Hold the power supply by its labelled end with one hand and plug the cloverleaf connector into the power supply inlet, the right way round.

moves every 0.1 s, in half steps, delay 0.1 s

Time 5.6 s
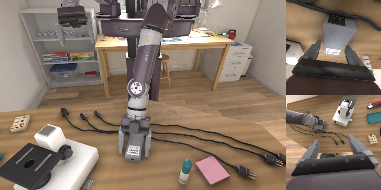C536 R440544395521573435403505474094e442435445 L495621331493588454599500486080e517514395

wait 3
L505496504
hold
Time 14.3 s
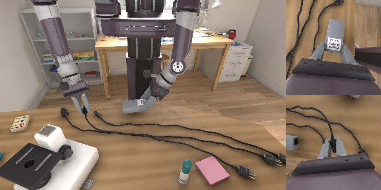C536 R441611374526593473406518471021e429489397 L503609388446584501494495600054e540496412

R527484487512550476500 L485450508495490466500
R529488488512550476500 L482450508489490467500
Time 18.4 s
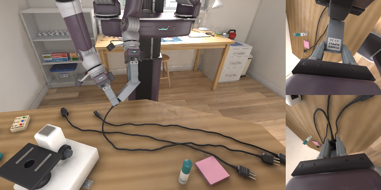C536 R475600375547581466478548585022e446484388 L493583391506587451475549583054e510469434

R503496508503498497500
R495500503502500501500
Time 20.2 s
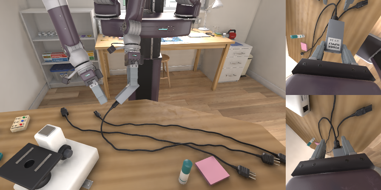C536 R458594371546582465478548585051e431476393 L492589390498588453471545585054e515475434

R431470473 L516536506505496534500e553540503
R444476476 L516532506505496531500e535528490
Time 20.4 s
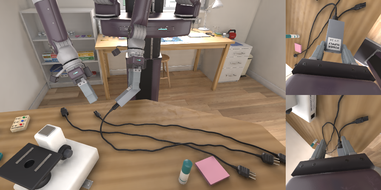C536 R450591368546582465478548585051e426474395 L493593390488588454465539585054e521479435

R455482482 L516532506507496532500e522524477
R465484489 L513532506505496534500e514528462
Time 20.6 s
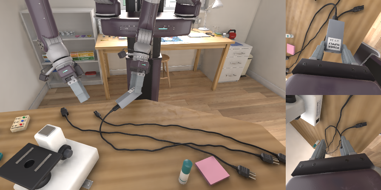C536 R445589365546582465478548585051e423473396 L494596391479587456460533585054e524482432

R481488494 L511532509508498536500e515532458
R494494498 L511534509508498536500e516540453
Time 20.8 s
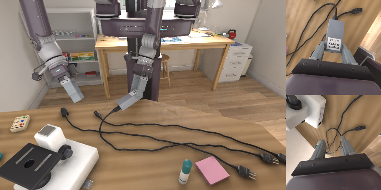C536 R441587364546582465478548585051e422472397 L495600391469585458455526586054e525485428

Re500502500 L513536506508496536500e522550450
Re498500499 L513536506507496538500e524558447
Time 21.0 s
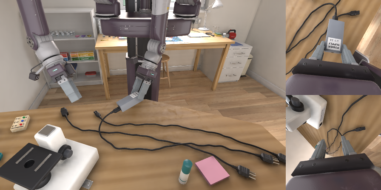C536 R441587364546582465478548585051e422472397 L496604392458582461452517586054e527490423

Re497500497 L513540506507496535500e526568446
Re497500497 L513550506505498531500e522578437
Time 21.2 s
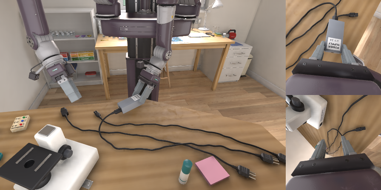C536 R441587364546582465478548585051e422472397 L497608392448577462449508586054e530497417

Re497500497 L513548506503498521500e516574445
Re497502497 L510542506e509558468
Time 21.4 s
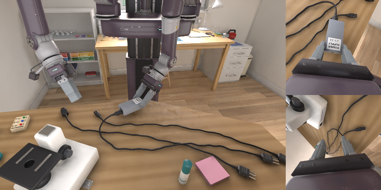C536 R441587364546582465478548585051e422471397 L498612392443573463448503586054e531501414

L507530504
R502498504 L505520504
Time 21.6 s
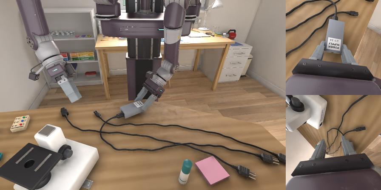C536 R441587364546582465478548585051e421471396 L499618393440571463448500585054e532509410

L503508503
L503504503500500500500
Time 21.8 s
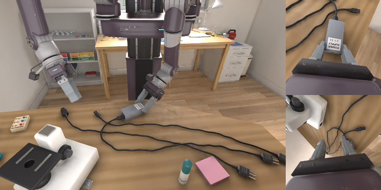C536 R441587364546582465478548585051e421471396 L499619393440571463448500585054e532510410

hold
hold
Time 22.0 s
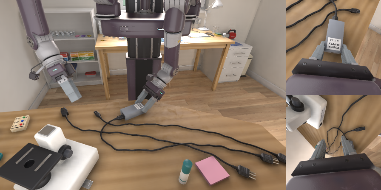C536 R441587364546582465478548585051e421472396 L499619393440571463448500585054e532510410

hold
L502498501
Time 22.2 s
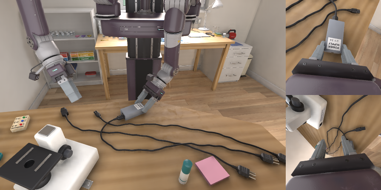C536 R441587364546582465478548585051e421472396 L499619393440571463448500585054e532510410

hold
L502498501499500502500
hold
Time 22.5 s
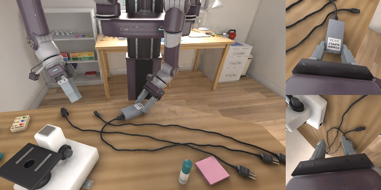C536 R441587364546582465478548585051e422472396 L499619393440571463448500585054e532510410

hold
hold
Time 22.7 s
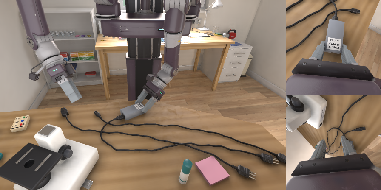C536 R441587364546582465478548585051e421472396 L499619393440571463448500585054e532510410

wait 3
L502498501500500500522
hold
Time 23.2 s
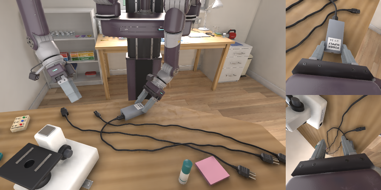C536 R441587364546582465478548585051e421472396 L499619393440571463448500585056e532510410

hold
hold
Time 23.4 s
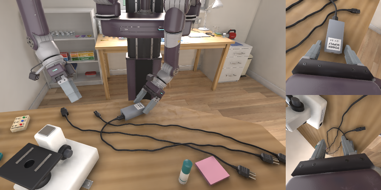C536 R441587364546582465478548585051e421472396 L499619393440571463448500585076e532510410

L505492504
L511478509
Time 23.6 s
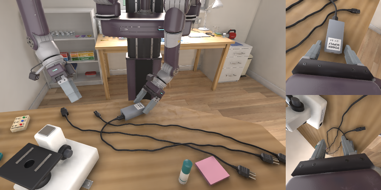C536 R441587364546582465478548585051e421472396 L499619393440571463448500585076e532509410

L520458514500500500500
L530438518
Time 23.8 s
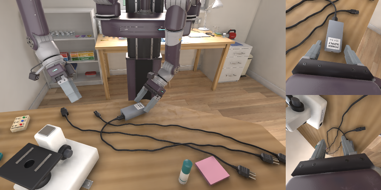C536 R441587364546582465478548585051e421472396 L501615394440571463448500585076e533505410

L534426521
L533430520
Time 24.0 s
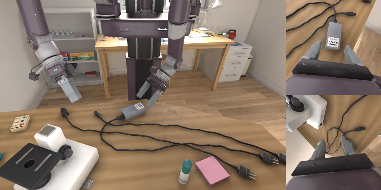C536 R441587364546582465478548585051e421472396 L504607396440571463448500585076e537498410

L527442518
L519456511
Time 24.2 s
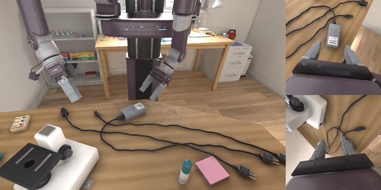C536 R441587364546582465478548585051e421472396 L507601398440571463448500585076e540492411

L512470508
L507486504
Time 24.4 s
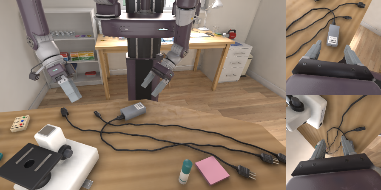C536 R441587364546582465478548585051e421472396 L508598399440571463448500585076e541490411

hold
L502498501
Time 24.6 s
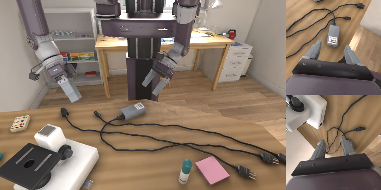C536 R441587364546582465478548585051e421472396 L509597399440571463448500585076e542488411

hold
hold
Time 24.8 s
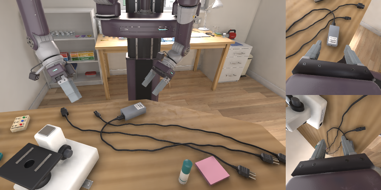C536 R441587364546582465478548585051e421472396 L509597399440571463448500585076e542488411

hold
hold
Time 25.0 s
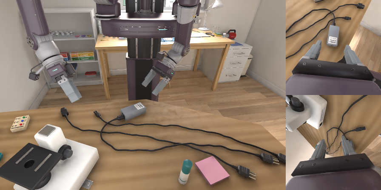C536 R441587364546582465478548585051e421472396 L509597399440571463448500585076e542488411

hold
hold
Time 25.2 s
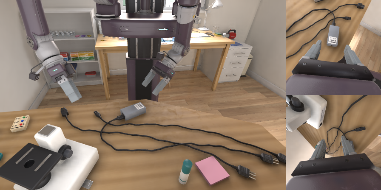C536 R441587364546582465478548585051e421472396 L509597399440571463448500585076e542488411

hold
hold
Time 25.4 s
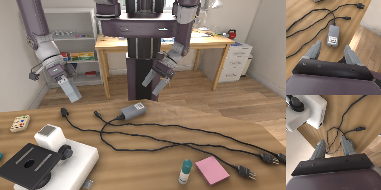C536 R441587364546582465478548585051e421472396 L509597399440571463448500585076e542488411

done
